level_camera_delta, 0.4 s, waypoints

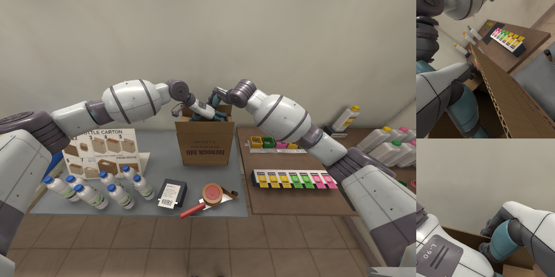R 8 422 646, -48 86 17, 2 -18 98, 0, tips 23 44 152, 34 63 155, 8 63 154. L -11 488 572, 2 97 24, -100 1 4, 119, tips 21 45 130, 30 -161 130, 5 -160 132. Base. Head 0 46. Camera 1533, 0 72 70, 100 0 0

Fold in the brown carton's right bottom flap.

R500513495503500499500t500512496i497490496m500494497 L500502502500500501500t500500500i499504502m500500500 B500500500 E501500
